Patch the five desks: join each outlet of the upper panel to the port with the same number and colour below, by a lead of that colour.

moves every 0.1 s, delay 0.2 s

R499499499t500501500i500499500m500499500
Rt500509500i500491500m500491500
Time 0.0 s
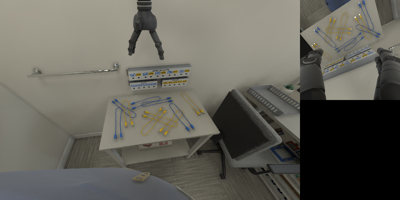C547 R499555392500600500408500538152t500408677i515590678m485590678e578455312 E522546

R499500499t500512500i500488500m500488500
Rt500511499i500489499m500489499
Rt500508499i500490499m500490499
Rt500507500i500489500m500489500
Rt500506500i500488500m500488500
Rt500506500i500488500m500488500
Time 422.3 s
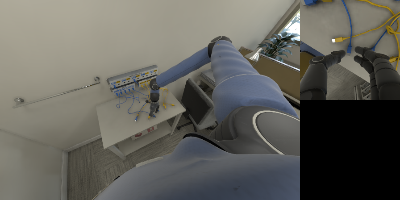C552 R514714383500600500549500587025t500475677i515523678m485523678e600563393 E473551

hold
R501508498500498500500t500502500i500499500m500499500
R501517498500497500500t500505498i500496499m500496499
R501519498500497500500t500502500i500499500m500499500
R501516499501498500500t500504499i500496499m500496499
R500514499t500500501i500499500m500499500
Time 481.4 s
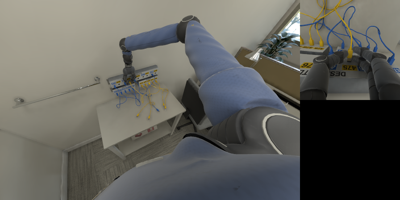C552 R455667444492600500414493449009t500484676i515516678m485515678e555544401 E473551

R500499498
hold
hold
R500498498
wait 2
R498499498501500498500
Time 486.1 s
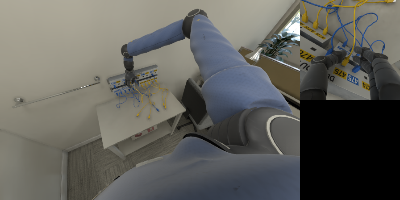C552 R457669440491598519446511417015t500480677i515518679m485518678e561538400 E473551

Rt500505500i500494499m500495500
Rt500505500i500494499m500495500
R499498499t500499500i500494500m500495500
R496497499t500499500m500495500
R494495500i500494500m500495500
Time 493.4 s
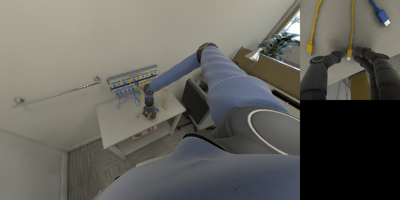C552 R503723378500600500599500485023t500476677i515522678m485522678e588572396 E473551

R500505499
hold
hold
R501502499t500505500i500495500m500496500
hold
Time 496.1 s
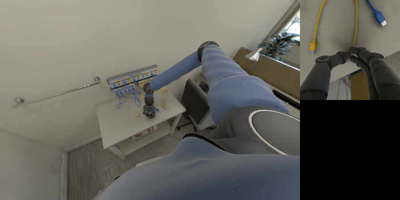C552 R503720378500600500599500485000t500492673i515507675m485510676e589570396 E473551

R499501499t500506497i500497499m500494498
R499505499
R500508499i500497498
R500508499t500507496m500493497
R500506499
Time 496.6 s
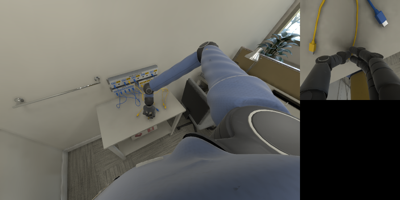C552 R503722378500600500599500485000t500493673i515506675m485510676e589572396 E473551

R500505499t500507497i500497499m500492497
Rt500507497
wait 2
Rt500505498i500499500m500493497
Rt500496501i500507502m500501499
Rt500486503i500515504m500509501
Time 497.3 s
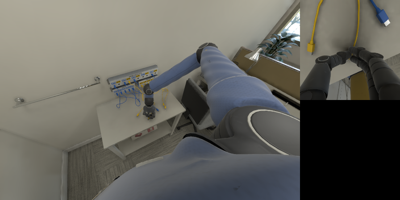C551 R503723379500600500599500485000t500493672i515505674m485511676e588572396 E473551

Rt500483504i500518504m500512502
Rt500483504i500520505m500511502
Rt500491502i500516503m500508501
Rt500498501i500511503m500503501
Ri500508502m500500501
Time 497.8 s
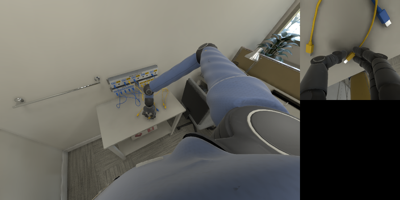C552 R503724378500600500599500485022t500476676i515520677m485522678e588573395 E473551

Rm500498500
Ri500504501m500497499
R500496499i500502501m500497499
R500490499m500497499
R499483499499501500500i500500501e504488501
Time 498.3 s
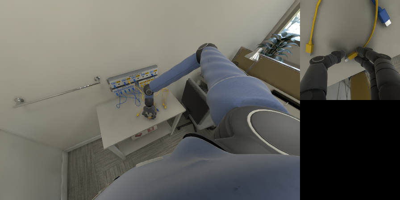C552 R503724378500600500599500485027t500476677i515527678m485524679e588573395 E473551

R499479499497501501500i500497500m500499500
R499478500495500501500i500495499
R500481499493499501500m500501500
R499485500494500500500i500497499
R500492500497500500500
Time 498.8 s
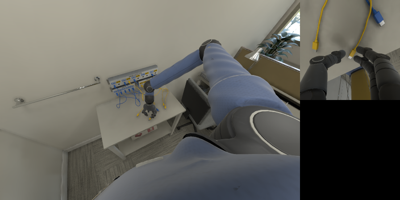C552 R503715378499600495599500484025t500476677i515525679m485522678e592566395 E473551

hold
hold
R499499498
hold
hold
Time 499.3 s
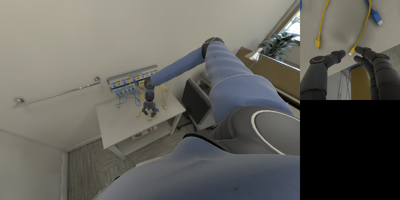C552 R503713378499600491599500485024t500476677i515523678m485523678e593565395 E473551

hold
hold
R501505496502507499500t500502499i500498499m500499499
R503510493504513499500t500505498i500496499m500497499
R505515491505518499500t500502500i500499500m500499500
R506516491506521498500t500504499i500497499m500498500
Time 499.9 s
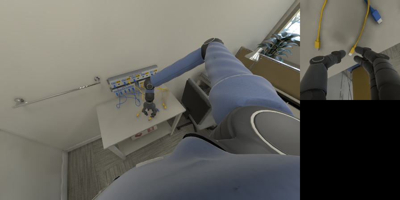C552 R504715377499600493597499476021t500478676i515521678m485522677e593568395 E473551

R505516492505517498500t500506498i500495499m500496499
R502513495503509499500t500500501i500499500m500500501e496508500
R500512497501504500500t500497501i500502501e495506500
R500512499i500503501e497508499
R500508499e501508498
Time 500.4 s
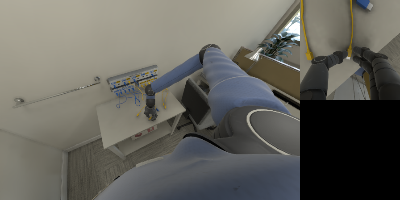C552 R505724374500600500588500453016t500480676i515519677m485520678e592574394 E473551

Rt500498501
hold
Rt500498501
Rt500502501i500498501m500496500
Rt500503501i500497501
R500503499i500496500
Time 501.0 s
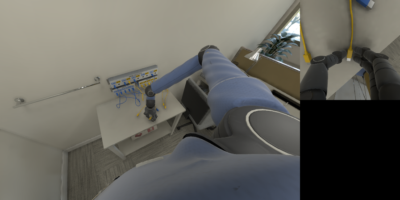C551 R505725375500600500588500453018t500479676i515520677m485521678e592575395 E473551

Rt500504500i500495500m500495500
Rt500505500i500495500
Rt500501500i500500501m500501500
Rt500503498i500498499m500499499
Rt500507497i500496498m500496498
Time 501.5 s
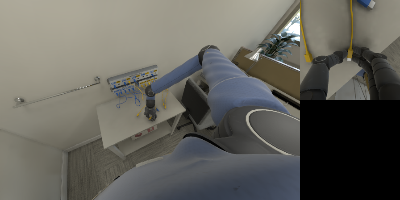C551 R505725375499600500588501453011t500482677i515517678m485516678e592575394 E473551

Rt500509497i500495498m500494498
hold
Ri500495498
Ri500494498
hold
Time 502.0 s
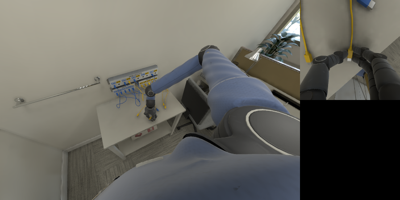C552 R505725375499600500588501453010t500483676i515517677m485516678e592575394 E473551

hold
R501497498t500512495i500491497m500491497
R501492498t500515494i500488496m500488496
R500487498t500515493m500488495
R500486498t500510496i500491497m500492497
R500490498
hold
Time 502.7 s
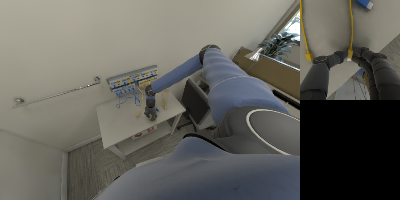C552 R506722374500600500588500453009t500484676i515516677m485515677e593573394 E473551

hold
hold
hold
R499494499
R499488499
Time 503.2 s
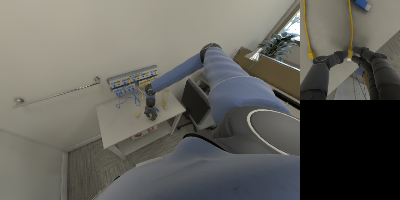C552 R506720374500600500588500453009t500484676i515516677m485515678e593573394 E473551

R499482499
R499479499
R498472503
R496467509500502499500e503478502
R495471514500511499500t500511496m500491497
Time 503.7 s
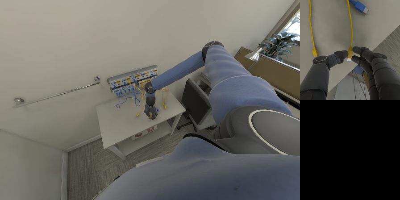C552 R505713375500600500588500453009t500484676i515516677m485515678e596567394 E473551

R493477517500521500500t500513495i500489496m500490496
R491476527500530500500t500515494i500488496m500488496
R487470537500535500500t500515493i500487495m500488495
R485468542500538499500e497487502
R485468542500538500500e495486502
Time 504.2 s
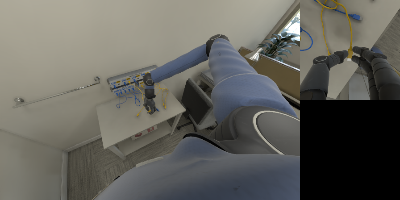C552 R502698386499600500567501426009t500484676i515516678m485515678e597560394 E473551

R484468541501537500500e492487503
R485467541501538500500e492489503
R485467541501538500500e491491503
R485466542501538500500e488490504
R486469540501537499500
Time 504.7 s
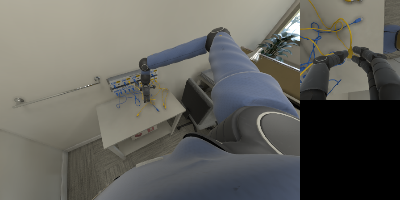C552 R494681408499600501503501400009t500484676i515516678m485515677e593552396 E473551

R485469540501538499500e482490505
R487474535501537500500e481481504
R489477530501536500500e476470504
R489478532501531499500e475475504
R487482536501524499500e475489504
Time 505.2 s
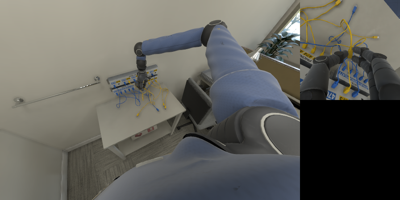C552 R487665429500600502439501421009t500484676i515516678m485515677e584542397 E473551

R487495534501518500500e477503504
R488505530501514500500t500513495i500489496m500490496
R489511524501508500500t500511496i500490497m500491497
R490512519t500512495i500489496m500490496
R491509515t500514493i500488495m500489495
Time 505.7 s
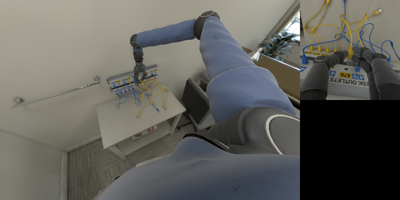C552 R481663447501600502414502450009t500484676i515516678m485515677e571541400 E473551

R493505512t500513495i500489496m500490496
R496502506t500511495i500490496m500491496
Rt500510496i500491497m500492497
hold
hold
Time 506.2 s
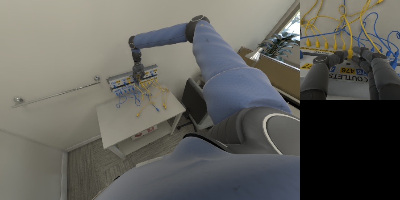C552 R478667454501600502413502450009t500484676i515516678m485515677e566544400 E473551

hold
hold
R498497500
R498497502500501501500
R497497504
R497498505500500500500
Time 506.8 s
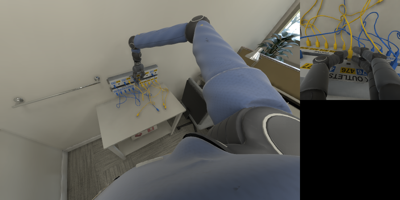C552 R477666454501600503413502450009t500484676i515516678m485515677e566544400 E473551

R496498505500499500500
R497498505500498500500
R498498505500496500500
R498498505501495500500t500511495i500490496
R498498504501496500500t500513495i500489496m500490497
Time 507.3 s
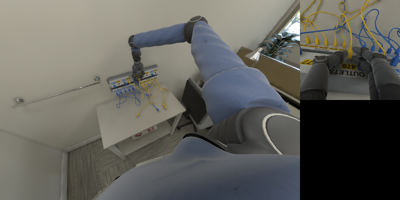C552 R476666457500600502414501449009t500484676i515516678m485515677e563544400 E473551

Rt500514494i500488495m500488496
Rt500515494i500487495m500487495
hold
Rt500511495i500490496m500490496
Rt500504499i500497499m500497499
Rt500499500i500501500m500501500
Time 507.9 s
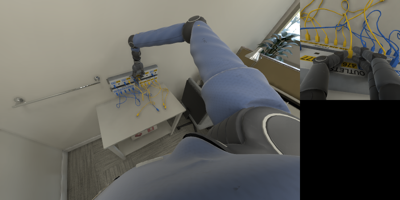C552 R476666459500600502417501445009t500484676i515516678m485515678e562544401 E473551

Rt500498500i500502500m500502500
Rt500497500i500502500m500503500
hold
Ri500501500
hold
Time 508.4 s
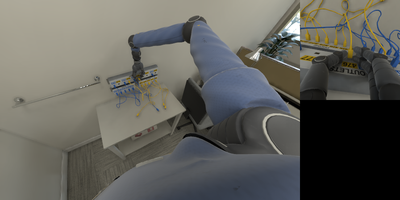C552 R476666459500600502417501445015t500481676i515519678m485517677e562544401 E473551

Rm500503501
R498498499
R498499497501500500500
R500500494503495500500m500503501
R503501492505490500500
R505501490506487501500e515497499
R506501488506485502500e520496498
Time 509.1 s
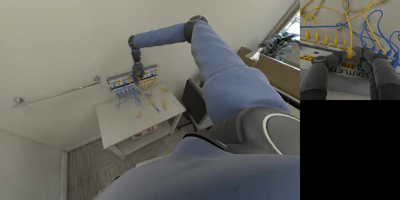C552 R477667457500600506421503439016t500480676i515519678m485519678e566543400 E473551

R506502488507484502500
R506504489507484502500
R505501492506486502500
R504501493505488502500m500500499
R502499494503492502500t500499500
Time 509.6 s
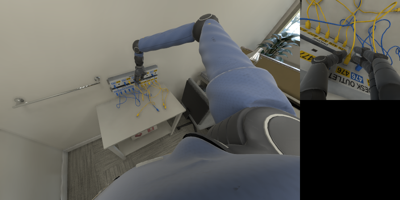C552 R480670453494598517440510420017t500480676i515519678m485520678e577542399 E473551

hold
Rm500500501
Rt500499500m500500501
Rt500504500i500496500m500497500
R501498499i500495500m500495500
R502498499t500504500m500495500
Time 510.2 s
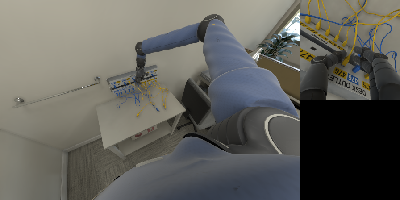C552 R480670452491598519446511416017t500480676i515519678m485520678e581542398 E473551

Rt500504500i500495500m500495500
Rt500504500i500495500m500495500
Rt500504500i500495500m500495500
Rt500504500i500494500m500495500
R497497499t500499500i500494499m500495500
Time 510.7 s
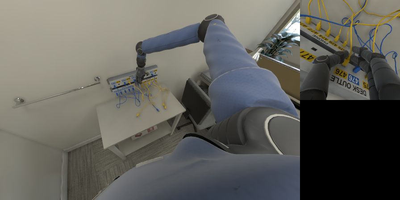C552 R481670452491598518446511417004t500486676i515513679m485512678e581542398 E473551

R495495500t500499500i500493499m500495500
R494495503i500493499m500499500
R494497506i500493499m500500499
R494498508t500507497i500494497m500492497
R494498509t500521490i500484491m500481491
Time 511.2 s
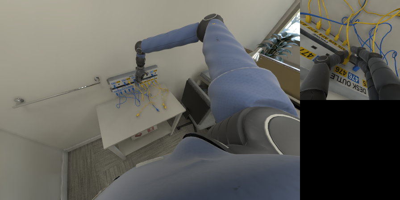C552 R479669453491598518446510416001t500485677i515508679m485511679e579542399 E473551

R494497510t500533481i500475485m500470485
R494497510t500535478i500473484m500466482
R493497509t500532480i500475486
hold
R492498507
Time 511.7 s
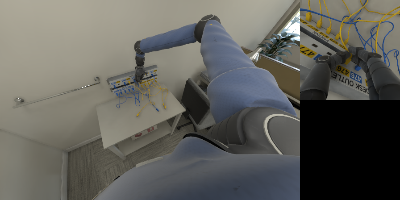C551 R478670456491598517446510416000t500491674i515503676m485514680e576543400 E473551

R492499507e493499501
hold
hold
hold
R495499503t500527484i500480489m500468484
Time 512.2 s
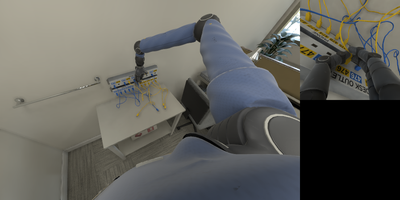C551 R478670457491598517446510416000t500491674i515503676m485514679e575542400 E473551

R498498500t500511493i500495496m500484492
R499493498t500492501i500513501m500502498
R501487495t500485502i500519502m500510499
R503477491t500484503i500520503m500511500
R506471485t500486502i500515501m500509500
R513474478500498499500t500496501i500505500m500503500
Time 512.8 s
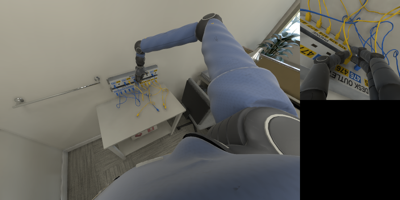C552 R479667454490598518446510417013t500481675i515517677m485518678e581539397 E473551

R520481473500494499500t500501500i500499500e526490493
R530497472498482499500e533496491
R536510474497471498500e538500489
R538519476497468498500
R536520478497468498500
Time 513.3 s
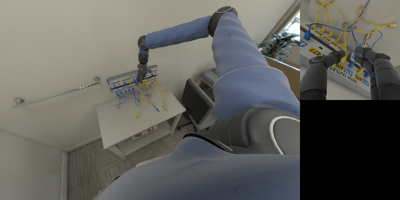C552 R490660442489598516462510408025t500475677i515524678m485523678e597535394 E473551

R535521479498465497500
R534521478498462497500e521503492
R537523477498461496500e519507493
R539524476499461496500e524517491
R541527475500461496500e525518490
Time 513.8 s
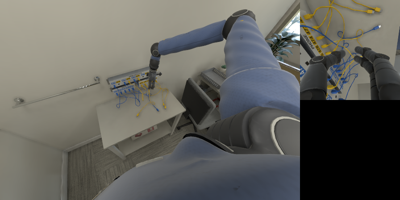C552 R509671431487599504526507404025t500476677i515523678m485523678e610537389 E473551

R540527475500461496500e524521490
R537524476501460496500e522523490
R535524478502460496500
R532524479502464497500e519517490
R530524480502468497500e516515491
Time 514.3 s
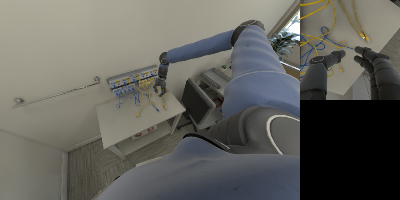C552 R530686419495600498584503445025t500476677i515523678m485523678e623547383 E473551

R528528482502470498500e512512492
R522532486502472498500
R516535489502481499500e505522496
R508532494501491500500e505526496
R504528496
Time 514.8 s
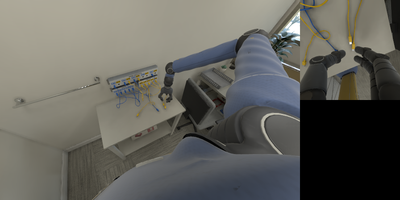C552 R544702411500600499600500499024t500476677i515523678m485523678e628555380 E473551

R501524497
R499513499
hold
R499498499501500500500
hold
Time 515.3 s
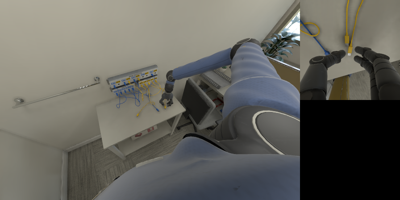C552 R546715409500600500600500503024t500476677i515523678m485523678e627562380 E473551

hold
R499498499
hold
R499497499
R499497499
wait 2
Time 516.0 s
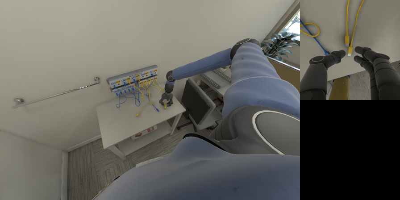C552 R546714410500600500600500503024t500476677i515523678m485523678e627562380 E473551

R501507498t500502500i500498500m500498500
R502516497t500503499i500497499
R502519497t500502500i500498500m500498500
R502516497t500503499i500498499
R500514498t500499500i500501500m500501500
